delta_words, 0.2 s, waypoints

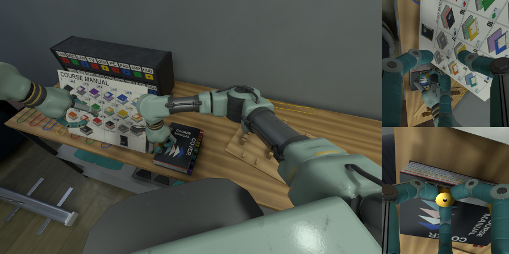R -123 590 351, 1 100 -1, 53 0 85, 19, tips 0 -19 132, 15 8 133, -15 9 133. L -363 414 373, 26 89 37, -46 -23 86, 40, tips 0 28 147, 24 -14 146, -24 -14 146. Base. Head -13 52. Camera 648, 0 79 61, 100 0 0

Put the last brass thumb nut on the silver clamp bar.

R right 1 up 1 near 1 ccw 8 open 2t500498500i502501500m498502500 L right 0 tipaway 0 open 1i500500501m500500501 B500500500
